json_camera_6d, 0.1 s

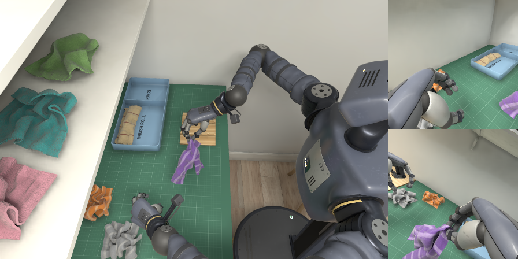R -11 28 999, -28 76 59, -95 -15 -26, 0, tips 16 40 123, 23 55 124, 6 56 125, -10 43 56, -22 42 51. L -142 243 921, 10 7 99, 90 42 -12, 37, tips 15 -21 125, 24 -73 125, 6 -73 125, -10 -41 66, -22 -39 60. Base. Camera 1840, 0 -63 -78
{"right": {"position": [-0.011, 0.028, 0.999], "rotation": [0.107, 0.637, -0.763, -0.955, -0.148, -0.258], "gripper": 0.000, "thumb": [0.016, 0.040, 0.123], "index": [0.023, 0.055, 0.124], "middle": [0.006, 0.056, 0.125], "ring": [-0.010, 0.043, 0.056], "little": [-0.022, 0.042, 0.051]}, "left": {"position": [-0.142, 0.243, 0.921], "rotation": [0.429, -0.903, 0.021, 0.898, 0.423, -0.120], "gripper": 0.037, "thumb": [0.015, -0.021, 0.125], "index": [0.024, -0.073, 0.125], "middle": [0.006, -0.073, 0.125], "ring": [-0.010, -0.041, 0.066], "little": [-0.022, -0.039, 0.060]}, "base": [0.000, 0.000, 0.000]}

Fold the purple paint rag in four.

{"right": {"position": [-0.022, 0.020, 0.976], "rotation": [0.175, 0.628, -0.758, -0.929, -0.149, -0.337], "gripper": 0.000, "thumb": [0.015, 0.047, 0.121], "index": [0.023, 0.052, 0.123], "middle": [0.006, 0.053, 0.123], "ring": [-0.011, 0.042, 0.056], "little": [-0.021, 0.042, 0.051]}, "left": {"position": [-0.126, 0.243, 0.925], "rotation": [0.390, -0.919, -0.060, 0.914, 0.394, -0.095], "gripper": 0.038, "thumb": [0.015, -0.021, 0.125], "index": [0.024, -0.073, 0.125], "middle": [0.006, -0.074, 0.125], "ring": [-0.010, -0.041, 0.066], "little": [-0.021, -0.039, 0.059]}, "base": [0.000, 0.000, 0.000]}
